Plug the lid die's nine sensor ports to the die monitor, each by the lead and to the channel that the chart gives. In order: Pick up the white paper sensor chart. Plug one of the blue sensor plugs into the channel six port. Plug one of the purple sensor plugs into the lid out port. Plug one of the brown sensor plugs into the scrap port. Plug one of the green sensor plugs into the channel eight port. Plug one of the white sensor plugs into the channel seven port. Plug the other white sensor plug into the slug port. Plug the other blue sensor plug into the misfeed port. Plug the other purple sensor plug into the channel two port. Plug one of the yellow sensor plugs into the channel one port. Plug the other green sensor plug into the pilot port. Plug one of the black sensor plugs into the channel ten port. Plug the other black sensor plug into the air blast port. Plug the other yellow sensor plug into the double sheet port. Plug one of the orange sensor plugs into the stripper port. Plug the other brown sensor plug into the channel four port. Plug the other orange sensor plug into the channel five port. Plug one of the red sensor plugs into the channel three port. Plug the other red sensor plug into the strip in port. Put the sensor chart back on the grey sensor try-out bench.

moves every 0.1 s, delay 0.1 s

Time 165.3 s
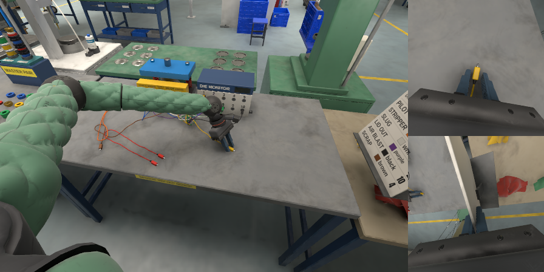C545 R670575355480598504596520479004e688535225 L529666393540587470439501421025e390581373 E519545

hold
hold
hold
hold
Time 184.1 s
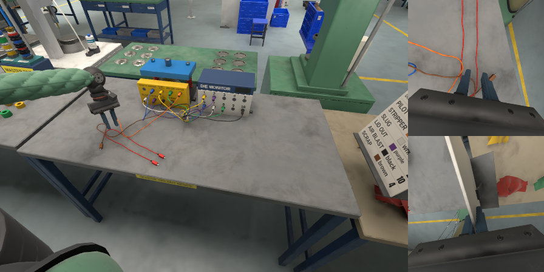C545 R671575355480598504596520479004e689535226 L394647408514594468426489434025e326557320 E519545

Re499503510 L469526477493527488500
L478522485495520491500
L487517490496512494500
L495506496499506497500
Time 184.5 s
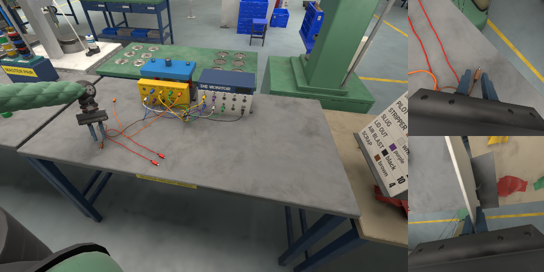C545 R671575355480598504596520479004e690535227 L381658399514587454406498467025e325558318 E519545

hold
hold
hold
hold
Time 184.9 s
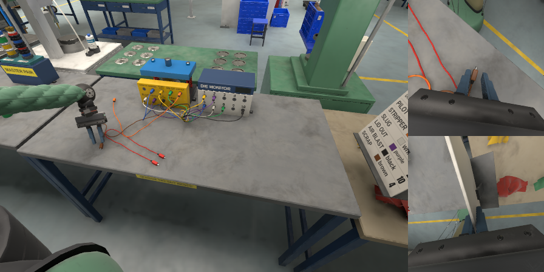C545 R671575355480598504596520479004e690535226 L380660398514586452404500472025e325559318 E519545

hold
L501499499
L502498499
L502498498
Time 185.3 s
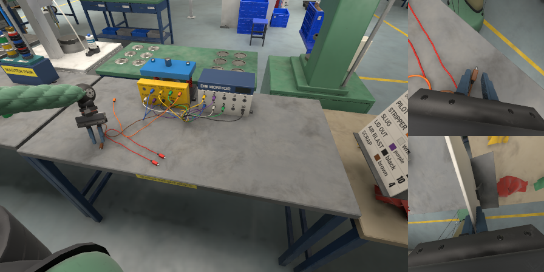C545 R671575355480598504596520479004e690535226 L380660398514586452404500472025e325559319 E519545

hold
hold
hold
L499504500500504500500
L498510501500508501500
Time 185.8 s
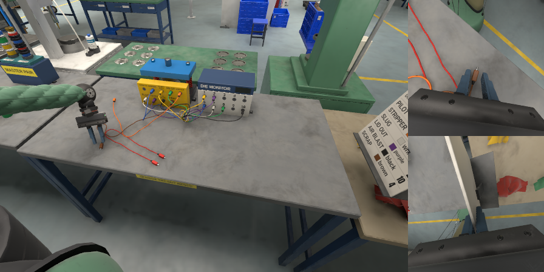C545 R671575355480598504596520479004e690535226 L380660398514587452404500472025e325559319 E519545

L498513501500506501500
L499512500
L499507498
hold
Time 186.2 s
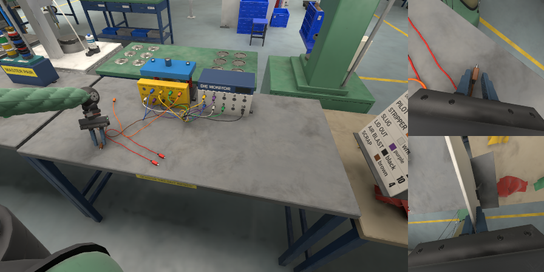C545 R671575355480598504596520479004e689535226 L380665399510586451402499479025e327560322 E519545

hold
L500498499500500500475
hold
hold
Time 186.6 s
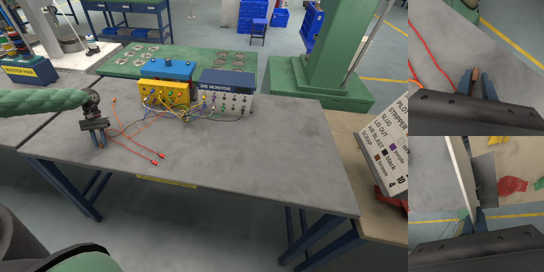C545 R671575355480598504596520479004e690535226 L380666399510586451402500479025e327560322 E519545

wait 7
L500499498
hold
hold
L504492499501498500500
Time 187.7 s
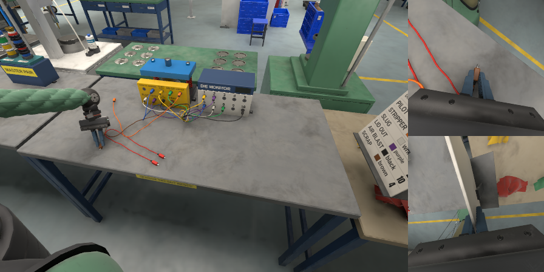C545 R671575355480598504596520479004e689535226 L380666399510586451402500479012e327560322 E519545

L509484500502494501500
L520472502503488502500
L530464503504482502500
L543462506504477502500
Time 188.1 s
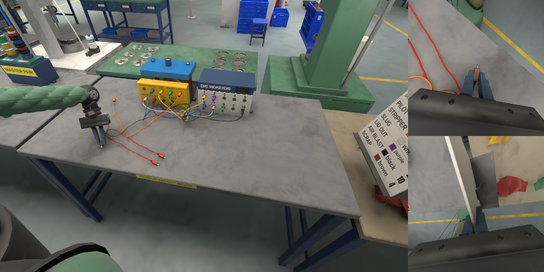C545 R671575355480598504596520479004e690535226 L384660399513588454404499471012e326559320 E519545

L551465510504473502500
L556472513503472501500e508497514
L558478514503472500500e510495518
L561482516502471500500
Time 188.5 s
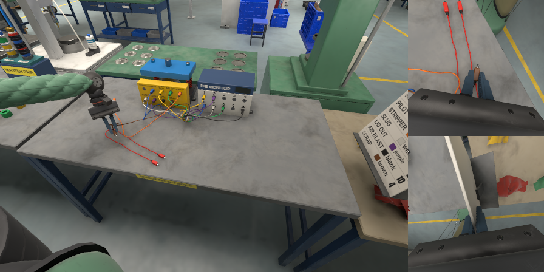C545 R671575355480598504596520479004e689536227 L403647404524591466421498439012e325558319 E519545

L562485516502471500500
L562487516502471499500
L562489516502471499500
L562490516501471499500
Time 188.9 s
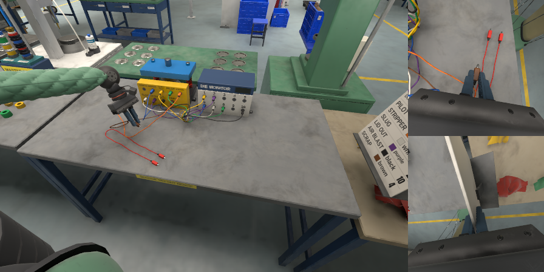C545 R670576355480598504596520479004e689536226 L428641410535592480451500413012e330557326 E519545

L560491516501471499500e525500533
L561491517501471499500e528496536
Re499502509 L560491517501471500500e532497538
L561491518501471500500e536499540
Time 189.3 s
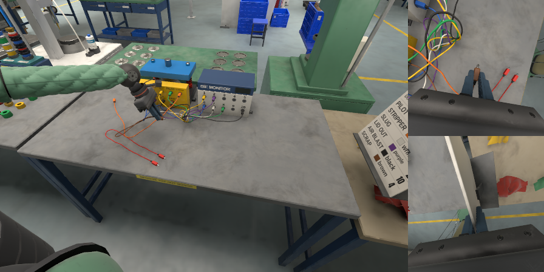C545 R670575355480598504596520479004e689536226 L453638417541591497491501400012e338556337 E519544

L560492517501471500500e542499542
L561494518501471500500e545497543
L561494518501470500500e552496545
L560496518501470499500
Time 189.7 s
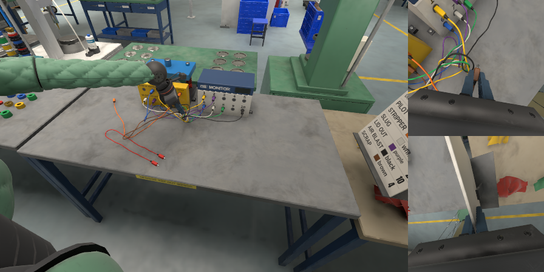C545 R670576355480598505596520479004e689536226 L478636424538591514531502405012e352555352 E519545

L560496519501469499500
L558497519502470499500
L560498520502470499500e571504540
Re499500510 L559501520503470498500e572505536
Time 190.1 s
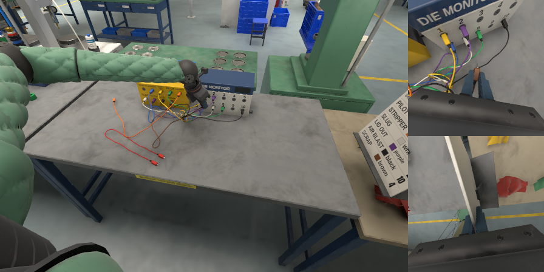C545 R670575355480598504596520479004e689536225 L503634432529591530568502427012e373554367 E519545

L558503520504471497500e574508532
Re498499512 L553508520505472496500
L545511520505475496500
L530511517504481497500
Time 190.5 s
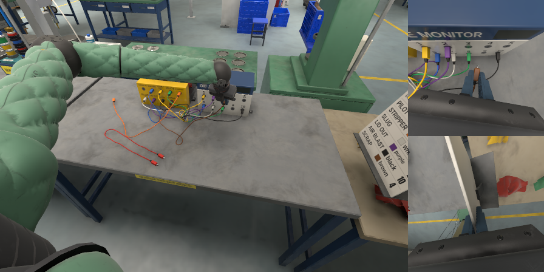C545 R670575354480598504596521479004e688536226 L527635441518588543591502459012e399555379 E519545

L515512511503487498500
L503507505
hold
hold
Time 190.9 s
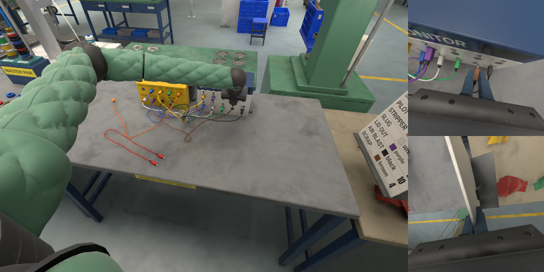C545 R669575354480598504596520479004e688535225 L536641446511586550598500478012e411560382 E519545

hold
hold
hold
L498499500
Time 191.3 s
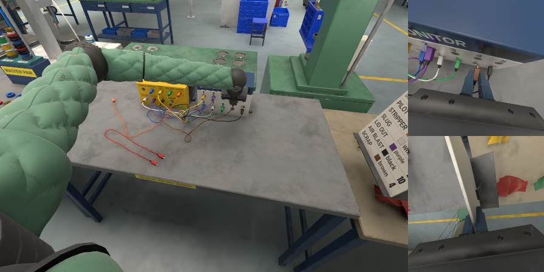C545 R670575354480598504596520479004e688535225 L536640446511586550598500478012e412560382 E519545

hold
hold
hold
hold
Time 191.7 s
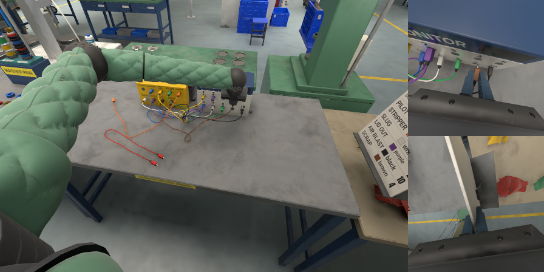C545 R669575354480598504596520479004e688535225 L536641446511586550598500478012e411560382 E519545

hold
L498500500501499500500
L497500502
L498500505
L499498507501500499500
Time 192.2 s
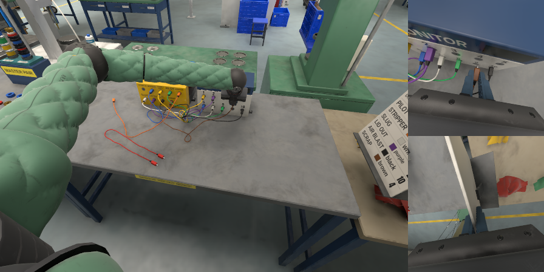C545 R670575355480598504596520479004e688535225 L535641446511586551598500479012e411560382 E519545

L500499508
L500498510
L501498510
L501498511
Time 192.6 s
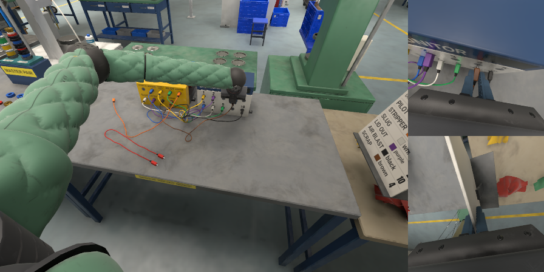C545 R670575355480598504596520479004e688535225 L536641450511585551598500479012e412561382 E519545

L500499509
hold
L499499505
hold
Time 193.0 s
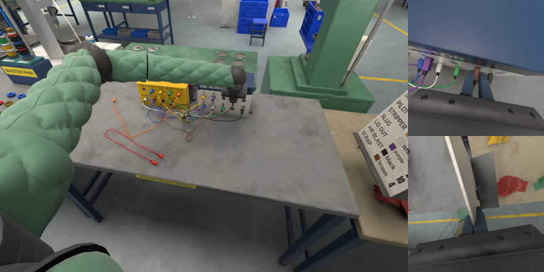C545 R670575355480598504596520479004e688535226 L537641452511586550598500479012e414562383 E519545

L499499504
L498499501
L498499498
L498499497
hold
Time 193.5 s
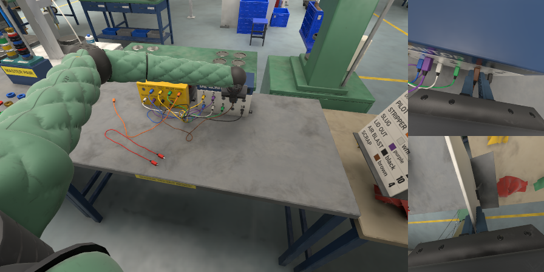C545 R670576355480598504596520479004e688535226 L536641452511585551598500479012e413562383 E519545

hold
L498497498500500500500
hold
hold
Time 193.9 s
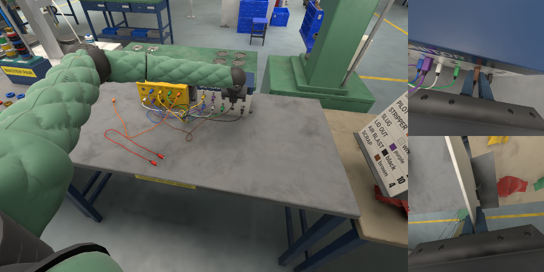C545 R670575354480598504596520479004e688535225 L536641451511585552598500479012e413562382 E519545

hold
L498497498500500500513
hold
hold
hold
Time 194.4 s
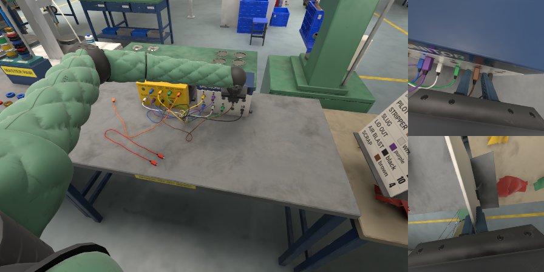C545 R669575354480598504596520479004e688535225 L536641451511585552598500479025e413561382 E519545

hold
L497494499
L493487499499499500500
L478480500499498500500
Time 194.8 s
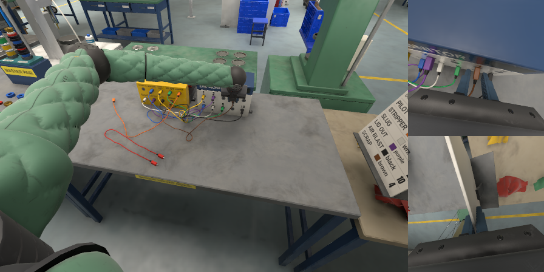C545 R670575355480598504596520479004e688535225 L536640451511585551598500479025e412561382 E519545

L462479501499497499500e478493495
L446481504500497499500e466492491
L439485507500497499500e462496488
L435491508499497500500e461498486
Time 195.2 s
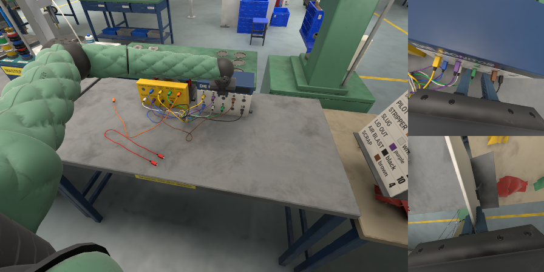C545 R669575354480598504596520479004e688535225 L520632452510585551599499483025e400557379 E519545

L434493509499497500500e461499484
L436496509499497500500e463502483
L435495510500496499500e464500482
L435499509500496500500e467501482
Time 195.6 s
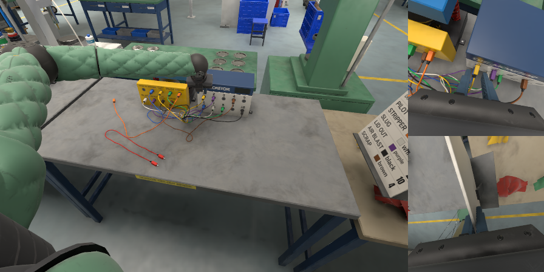C545 R670576355480598504596520479004e689536225 L494631457508586551599499487025e381556371 E519545

L434498509500496500500e468502481
L434497510500497500500e469501480
L433499510499497500500e471500480
L434500510499497500500e476503482
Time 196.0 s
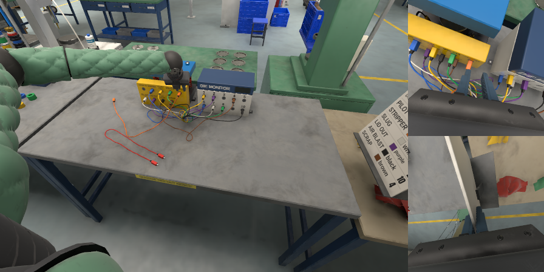C545 R670575355480598505596520479004e689536225 L468630461505586551600498492025e364555362 E519545

L435501511500496500500e476503481
L435502511500496500500e480504483
L435503512500497500500e481503483
L435503512500497500500e484502485
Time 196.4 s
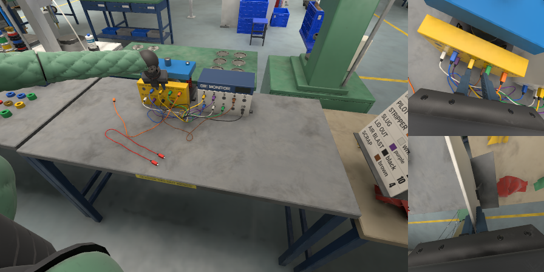C545 R670576355480598504596520479004e689536225 L442631466503586550600498497025e352555352 E519545

L436505513500496500500e487503487
L436506514500496500500e491504491
L437507515500496500500e494503494
L437510516500496500500
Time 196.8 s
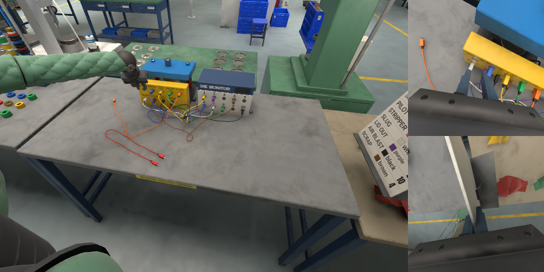C545 R670575355480598504596520479004e689536226 L416634472501586550600498502025e344556344 E519545

L439511517500496501500
L439514517500496501500
L440517518500496501500e507508508
L443521518500496501500e511507512
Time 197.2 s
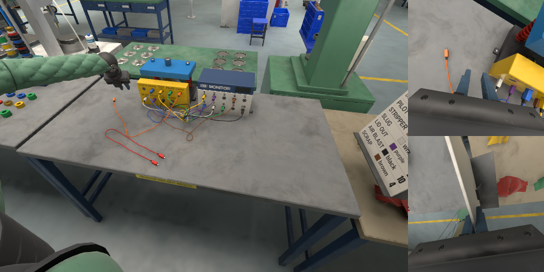C545 R670575355480598504596520479004e689535226 L390639480497587550600499507025e341557340 E519545

L447525518500496501500
L453532517500496501500
L462534515500497501500
L476529510500498501500
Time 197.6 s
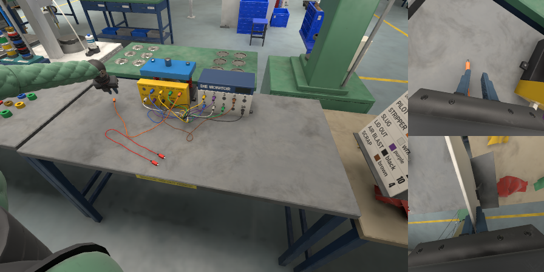C545 R670575355480598504596520479004e690536226 L370652488494587549599500513025e343561343 E519545

L486521505
L496510501501499500500
hold
hold
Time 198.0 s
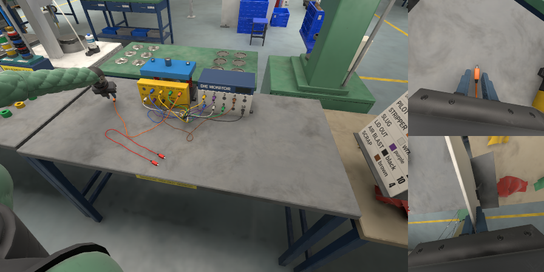C545 R670575355480598504596520479004e690536225 L364660490493587549599500515025e347566345 E519545

hold
hold
hold
hold
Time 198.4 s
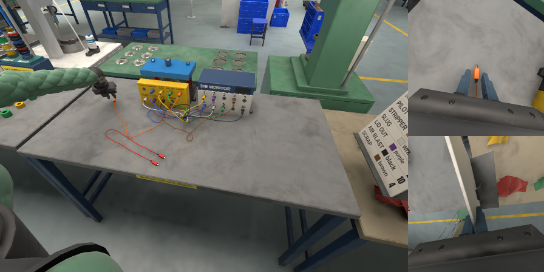C545 R670575355480598504596520479004e689536225 L364660490493587549599500515025e347566346 E519545

L502497498
hold
L501497498
hold
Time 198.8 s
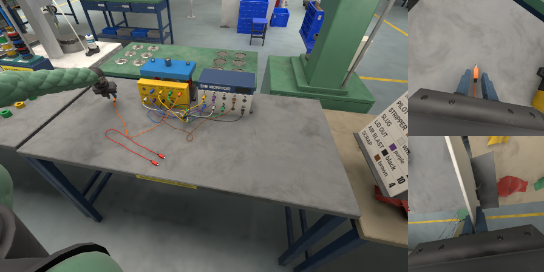C545 R670575355480598504596520479004e689536225 L365660490493587549599500515025e347566346 E519545

hold
L500500500500494501500
L500502501500489501500e517502517
L501505502501489500500
L500507501501491500500
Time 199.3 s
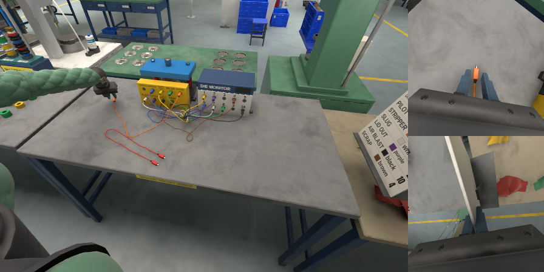C545 R670575355480598504596520479004e690536226 L365661491489587548598501522025e349565347 E519545

L500510499
L500510499
L499506498
hold
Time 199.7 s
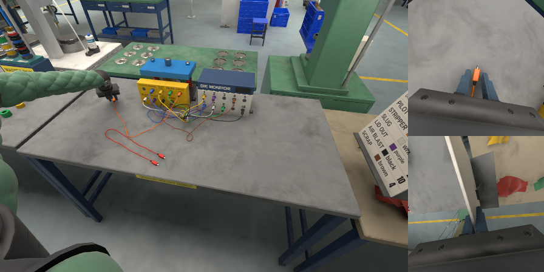C545 R670575355480598504596520479004e689536225 L365665491485587548596500530025e351567349 E519545

hold
L500498498500500500497
hold
hold
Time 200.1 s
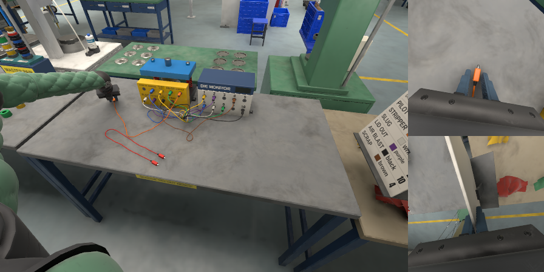C545 R670575355480598504596520479004e689536225 L365666491485587548596500530024e351567349 E519545

L500497499500500500497
hold
L501498499500500500497
L501498498
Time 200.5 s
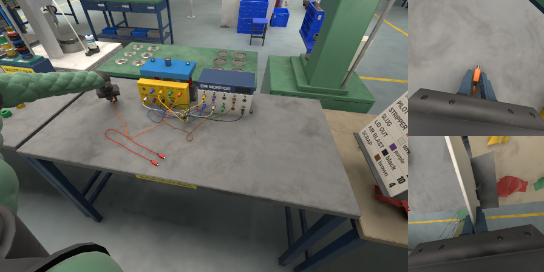C545 R670575355480598504596520479004e689536225 L365666491485587548596500530016e351567349 E519545

L500498498500500500497
hold
L500498499500500500497
hold
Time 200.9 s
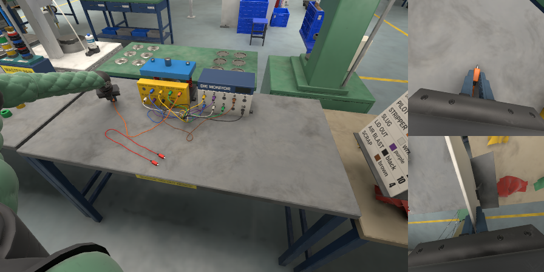C545 R670575355480598504596520479004e689536225 L365666491485587547596500530013e351567349 E519545

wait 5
L500497498
hold
hold
L500498498
hold
L500497498500500500494
L502491497500500500494
L505483495500501500494
L512470490
